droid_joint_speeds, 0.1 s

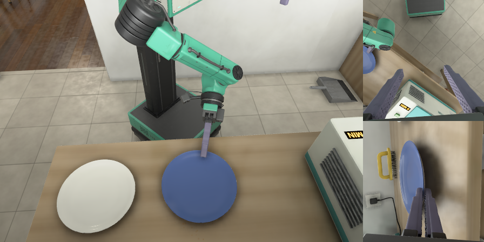R joints 93 45 -130 98 -146 88 -137, 477 -370 25, 44 -75 -50, -25 43 -87, 4. L joints 133 -12 -110 43 139 -103 53, 478 -54 368, 0 0 -100, 0 100 0, 80. Torso joints 636. Camera 687 -688 621, -44 47 -77, 75 67 -2

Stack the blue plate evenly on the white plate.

[0.00, 0.00, -0.01, 0.02, -0.01, 0.01, 0.02, 1.00, 0.01, 0.01, 0.00, 0.02, 0.00, 0.01, 0.00, 0.00, 0.000]
